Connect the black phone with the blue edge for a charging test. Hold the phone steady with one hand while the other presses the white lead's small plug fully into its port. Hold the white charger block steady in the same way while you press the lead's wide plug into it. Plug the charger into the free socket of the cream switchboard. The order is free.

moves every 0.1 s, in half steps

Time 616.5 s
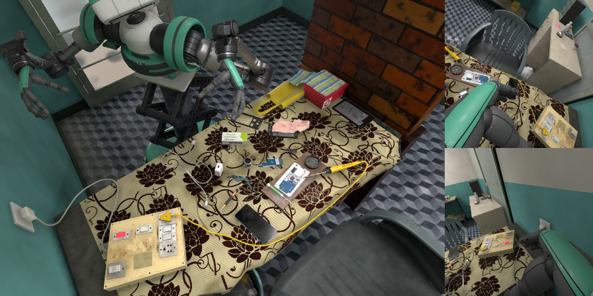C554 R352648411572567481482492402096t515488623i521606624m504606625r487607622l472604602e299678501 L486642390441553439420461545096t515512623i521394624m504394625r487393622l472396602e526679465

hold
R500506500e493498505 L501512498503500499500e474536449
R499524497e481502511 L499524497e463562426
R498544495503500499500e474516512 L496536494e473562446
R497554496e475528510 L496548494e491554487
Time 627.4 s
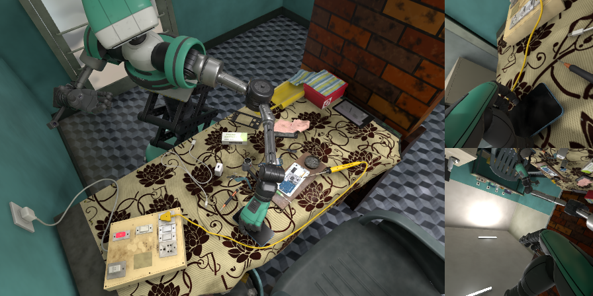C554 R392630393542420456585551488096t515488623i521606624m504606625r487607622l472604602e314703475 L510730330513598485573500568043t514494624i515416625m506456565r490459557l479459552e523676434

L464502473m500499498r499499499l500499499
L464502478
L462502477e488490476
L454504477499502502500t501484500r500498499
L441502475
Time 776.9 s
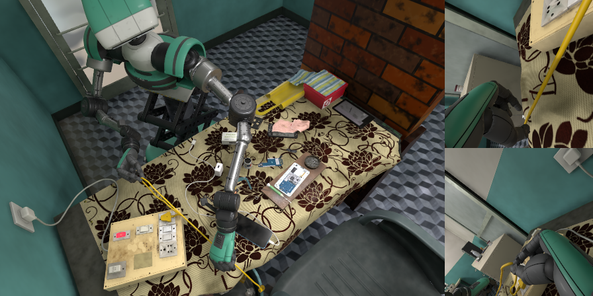C554 R418694361577500436436499423000t516541624i517552626m506545563r490543556l478542551e338713468 L491726300534591477557500583014t515473624i515432625m507457574r490459566l479461559e506672412

L519516494t501491498i501509498m500500498r500500499l500500499
L517514493t500499500i500501500m499500500r500501500l501500500
L514510494t501494499i501506499m500500498r500500499l500500499
L508504497501502498500t499504501i499497501m500500501r500500501l500500501
hold
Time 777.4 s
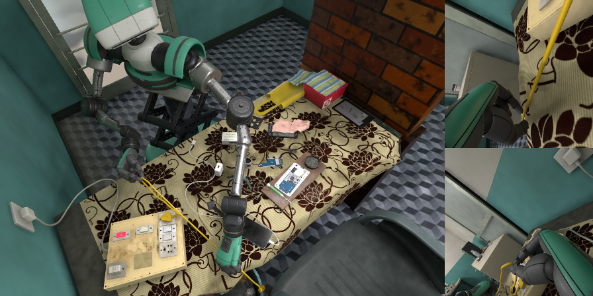C554 R418694361577500436436499423000t516541624i517552626m506545563r490543556l478542551e338713468 L495729298533591477558500582005t516467623i516438624m506457573r490460565l479461559e504673410

hold
hold
L500498500t500495500i500504500
L500500500
Lt500495500i500504500
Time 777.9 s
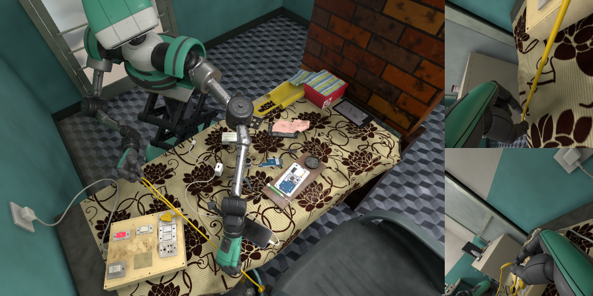C554 R418694361577500436436499423000t516541624i517552626m506545563r490543556l478542551e338713468 L495730298534591477558499581006t515468624i515438625m506457574r490460566l478461560e503673410

Lt500496500i501504500
Lt500496500i501504500
Lt500496500i500504500
Lt500496500i500504500
Lt500496500i500504500
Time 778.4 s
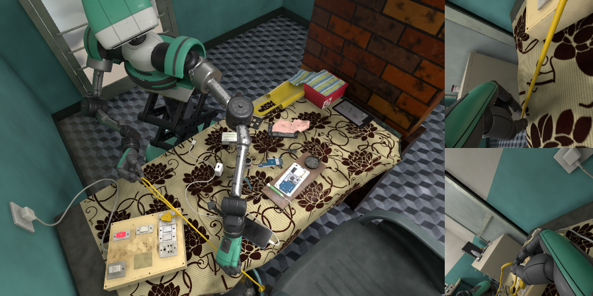C554 R418694361577500436436499423000t516541624i517552626m506545563r490543556l478542551e338713468 L495730298534591477558499581000t515462625i516443626m506457574r490460566l478461560e503674410

Lt500495500i501505500
Lt500494500i501505500
Lt500493499i501506499
Lt499495499i500504499
L502498501t500487496i501511497m500500499r500500499l501500499
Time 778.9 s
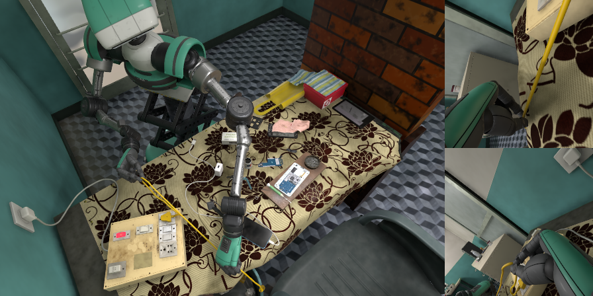C554 R418694361577500436436499423000t516541624i517552626m506545563r490543556l478542551e338713468 L495729298534591477558499581000t515462626i516446626m506457574r490460566l478461560e503673410

L504488500t501480492i503518493m500500497r500500497l501500497
L507474499t502474490i504523490
L507462499m500500497r500500497l501500497
L504456500m500500497r500500497l501500497
L504454500m500500497
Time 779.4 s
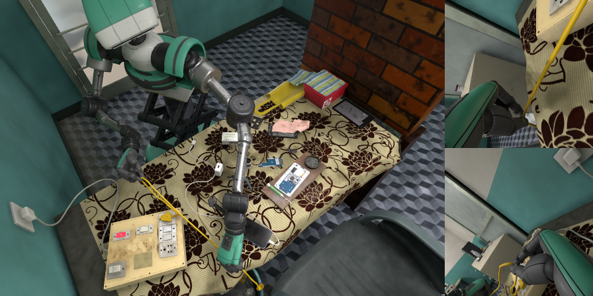C554 R418694361577500436436499423000t516541624i517552626m506545563r490543556l478542551e338713468 L497723298534591477558499581000t516462626i517446626m506457570r490460562l479461556e504672410

R499500502 L505452498i503523490m500500497r500500497l500500498
L505452498m500500497l500500498
L503454499m500500497r500499497l500500498
L503462499m500500497l500499498
L503470499m500500497
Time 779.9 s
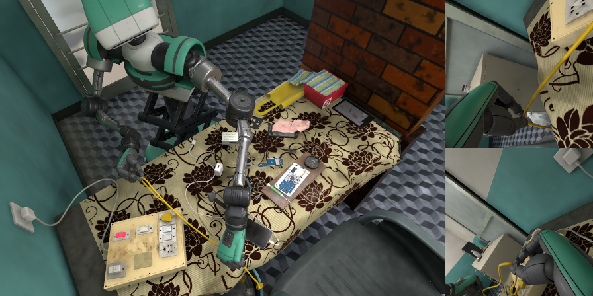C554 R418694361577500436436499423000t516541624i517552626m506545563r490543556l478542551e338713468 L498711297534591477559499581000t516462626i517446626m506457565r491459558l479460552e504669410

L502482501m500499498r499499498l500499499
Ll500499499
Lm500499499r499499499
Lm500499499r500498499l500499499
hold
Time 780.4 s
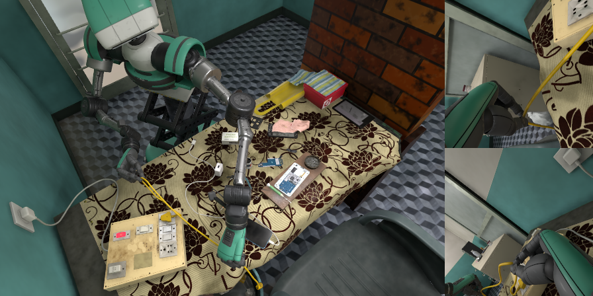C554 R418694361577500436436499423000t516541624i517552626m506545563r490543556l478542551e338713468 L498710297534591477559499581000t516462626i517446626m506455563r490457556l478458551e504668410

hold
R504492497 L504482502498500499500
R508488493500498500500 L508464502
R512484490 L515446501496500498500
R511484487502498501500 L517440502497498496500
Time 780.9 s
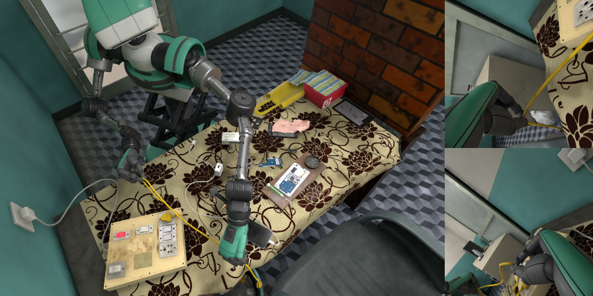C554 R420692360577500437437499423000t516541624i517552626m506545563r490543556l478542551e339712466 L500702297535590475558500581000t516462626i517446626m506455562r490457556l478458551e504667410

R511482487501498503500 L519436503497498496500
R513482488501496503500 L516436504497500496500e502476501
R513484488 L516438504496500494500
R513484487500498500500 L514436503496500494500
R513486487500498500500e504478479 L510436503496500494500
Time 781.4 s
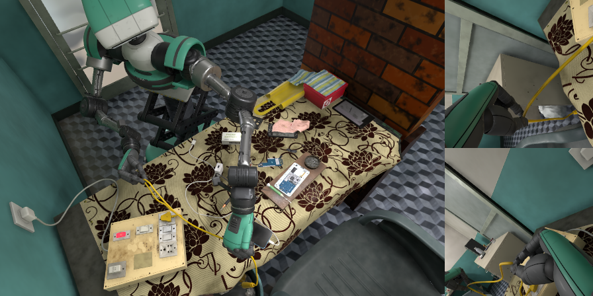C554 R424688356579501439439499421000t516541624i517552626m506545563r490543556l478542551e342708462 L505686298539588473558500581000t516462626i517446626m506455562r490457556l478458551e505662410

R515482487502496501500e497470474 L508434502494500495500
R513484487e498470477 L508436502492500494500
R513486487502498501500e502472479 L507436504493500492500
R516486486499498502500e504470479 L505434503493500492500
R516488486501496503500e504470479 L501434503493500492500
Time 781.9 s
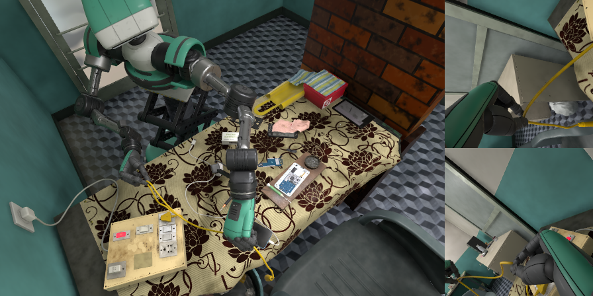C554 R427684352580502441441498419000t516541624i517552626m506545563r490543556l478542551e342701456 L506670298544584467558501581000t516462626i517446626m506455562r490457556l478458551e504658409

R514486485e505470480 L501436503493500492500
R515488487502498501500e506472483 L498436504492502489500
R516488486500498500500e509472482 L498434504490502488500
R516488486500496500500e509472482 L498434504490502488500
R516490486502496501500e508472484 L498436504490500488500
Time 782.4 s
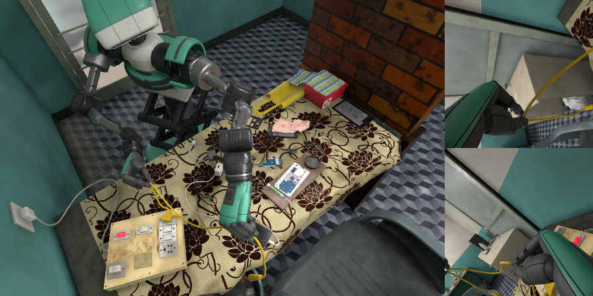C554 R431682349582503443443499418000t516541624i517552626m506545563r490543556l478542551e344693451 L506654298550577461559502580000t516462626i517446626m506455562r490457556l478458551e502653409

R516490486e512472486 L498436504490500488500
R517492484501498503500e515476487 L496436503488502487500
R517492484e517482488 L496436504488502487500
R517492484502496501500e518486491 L497438505488502487500
R515492483e520486492 L497436505489502486500
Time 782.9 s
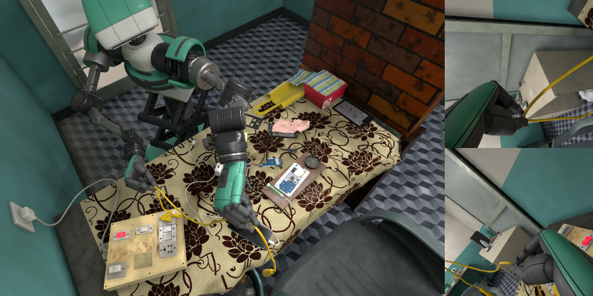C554 R436679344584505445445499416000t516541624i517552626m506545563r490543556l478542551e348688448 L506636298558566452561504579000t516462626i517446626m506455562r490457556l478458551e501649408

R517492484500496500500e521484493 L496436507487504485500
R516496486 L495438506487504485500
R517494484501498503500 L497436505487502485500
R517496484501498503500 L496438504488502483500
R517496484502496501500 L495438506487504482500
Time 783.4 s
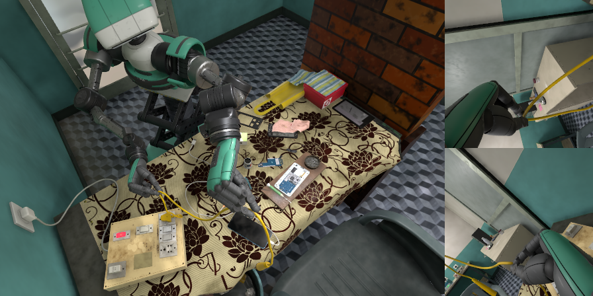C554 R440679340585506447447499415000t516541624i517552626m506545563r490543556l478542551e354684446 L505620299565552444564503577000t516462626i517446626m506455562r490457556l478458551e499645408

R517498484 L495438506487504482500
R517496484502498501500 L496436507486502484500
R516496486501498503500 L496442507487502485500
R513498487 L497454505490502488500
R510500489500498500500 L498468504494502490500
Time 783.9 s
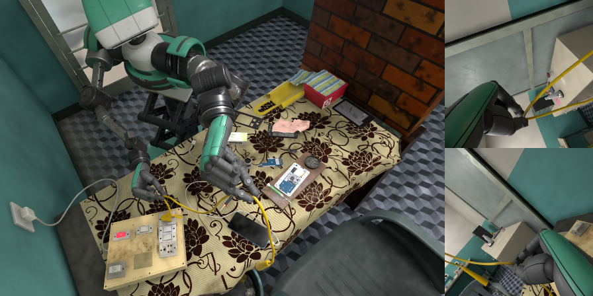C554 R444678336586507449449499414000t516541624i517552626m506545563r490543556l478542551e360681445 L504605300569537438566503575000t516462626i517446626m506455562r490457556l478458551e497642408

L501482503
R501498498
hold
hold
hold
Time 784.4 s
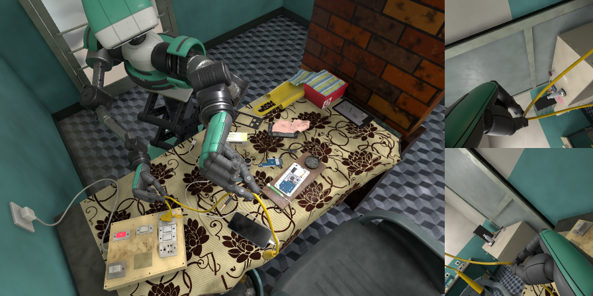C554 R445678335586507450450499414000t516541624i517552626m506545563r490543556l478542551e362681445 L505604300569536437566502575000t516462626i517446626m506455562r490457556l478458551e496641407

hold
L500500500
hold
hold
L499500502
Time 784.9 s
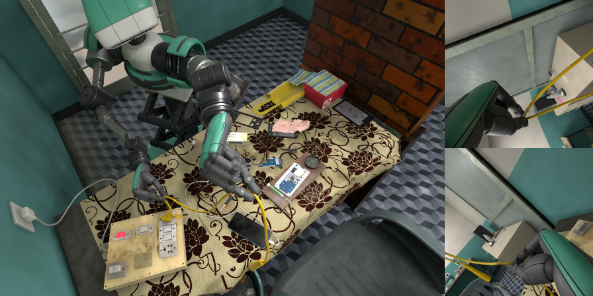C554 R445678335586507450450499414000t516541624i517552626m506545563r490543556l478542551e362681445 L505604300569536437566502575000t516462626i517446626m506455562r490457556l478458551e496641407

hold
hold
hold
hold
hold
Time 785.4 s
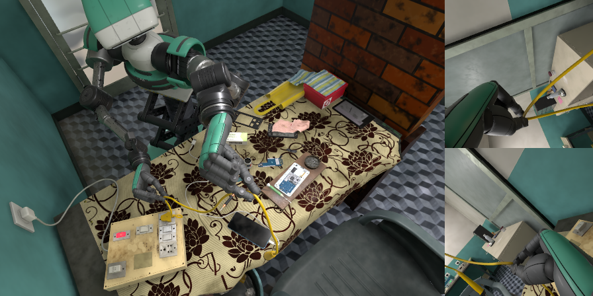C554 R445678335586507450450499414000t516541624i517552626m506545563r490543556l478542551e362681445 L505604300569536437566502575000t516462626i517446626m506455562r490457556l478458551e497641408

hold
hold
hold
hold
hold
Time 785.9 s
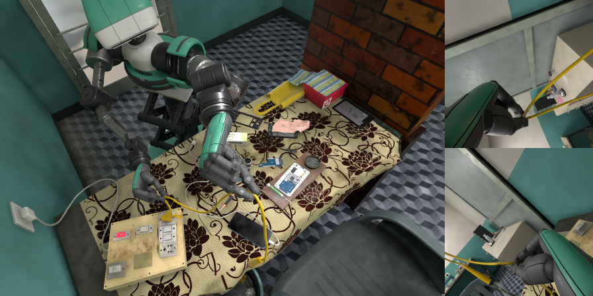C554 R445678335586507450450499414000t516541624i517552626m506545563r490543556l478542551e362681445 L505604300569536437566502575000t516462626i517446626m506455562r490457556l478458551e497641408

hold
hold
hold
hold
hold
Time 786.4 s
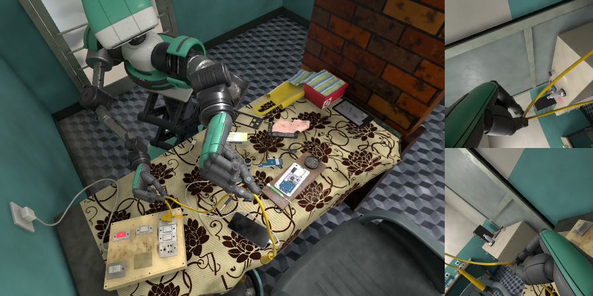C554 R445678335586507450450499414000t516541624i517552626m506545563r490543556l478542551e362681445 L505604300569536437566502575000t516462626i517446626m506455562r490457556l478458551e497641408

hold
hold
hold
hold
hold
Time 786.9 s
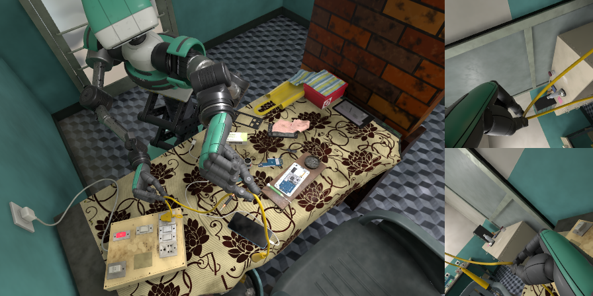C554 R445678335586507450450499414000t516541624i517552626m506545563r490543556l478542551e362681445 L505604300569536437566502575000t516462626i517446626m506455562r490457556l478458551e497641408

hold
hold
hold
hold
hold
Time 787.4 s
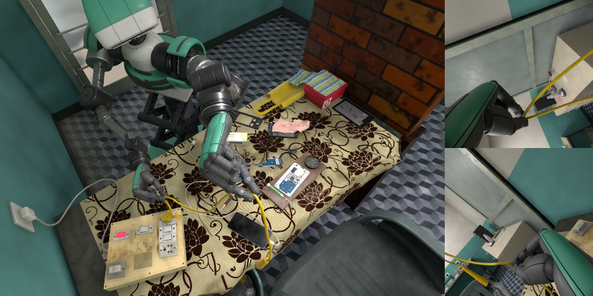C554 R445678335586507450450499414000t516541624i517552626m506545563r490543556l478542551e362681445 L505604300569536437566502575000t516462626i517446626m506455562r490457556l478458551e497641408

hold
hold
hold
hold
hold
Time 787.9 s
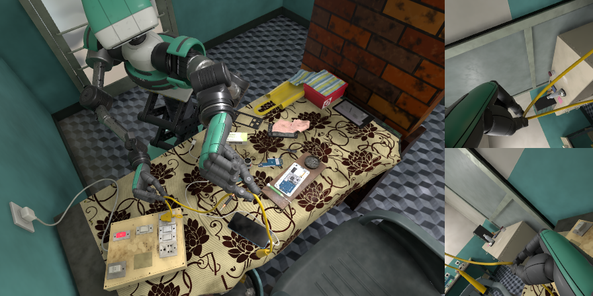C554 R445678335586507450450499414000t516541624i517552626m506545563r490543556l478542551e362681445 L505604300569536437566502575000t516462626i517446626m506455562r490457556l478458551e497641408

hold
hold
hold
hold
hold
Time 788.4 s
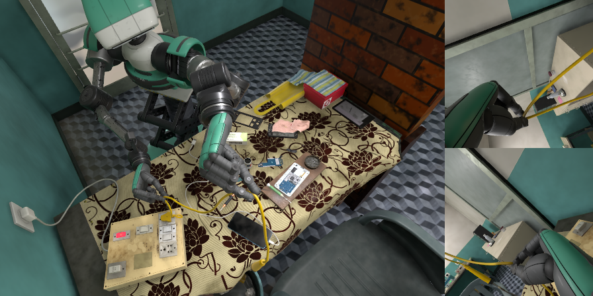C554 R445678335586507450450499414000t516541624i517552626m506545563r490543556l478542551e362681445 L505604300569536437566502575000t516462626i517446626m506455562r490457556l478458551e497641408

hold
hold
hold
hold
hold
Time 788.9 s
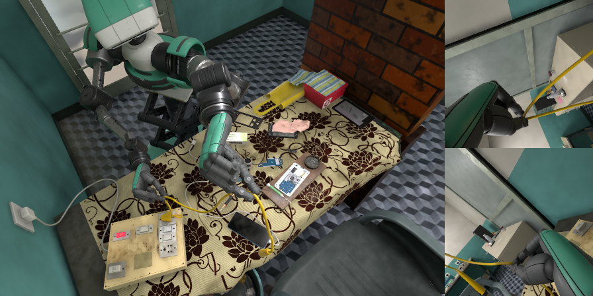C554 R445678335586507450450499414000t516541624i517552626m506545563r490543556l478542551e362681445 L505604300569536437566502575000t516462626i517446626m506455562r490457556l478458551e497641408

hold
hold
hold
hold
hold
